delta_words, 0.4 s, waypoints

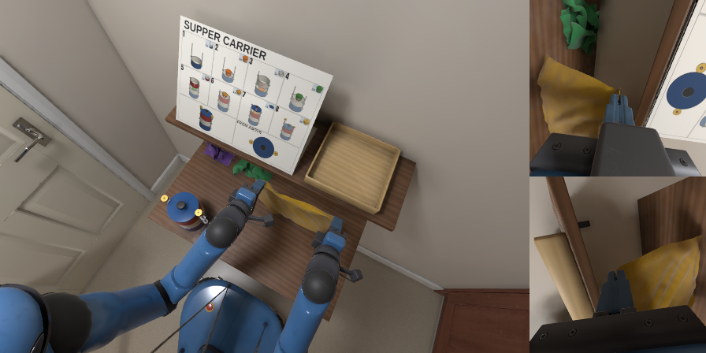R 224 746 176, 40 50 77, -23 87 -44, 2. L -3 747 296, 41 50 76, 23 -87 44, 2. Base. Camera 1037, 2 92 40, 100 -2 0

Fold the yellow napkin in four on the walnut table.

R right 0 open 1 L right 0 open 1 B500500500
